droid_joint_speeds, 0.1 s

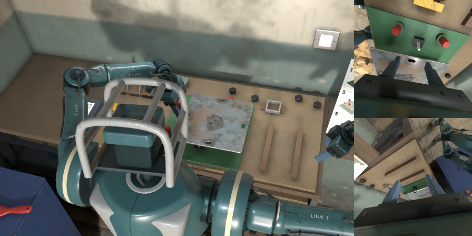R joints 48 88 -43 95 -66 85 115, 404 -431 202, 12 44 -89, -95 30 2, 64. L joints 102 28 -113 83 -66 62 137, 529 90 138, 1 -27 -96, 100 1 1, 64. Torso joints 490. Base. Camera -429 -300 1280, 60 26 -76, 30 -95 -9

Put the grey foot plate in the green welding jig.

[1.40, -0.22, -1.39, 0.02, -0.13, 0.11, -0.09, 0.41, 0.01, -0.01, -0.02, 0.00, 0.02, -0.01, -0.01, 0.42, -0.001, 0.000, 0.000, 0.00]
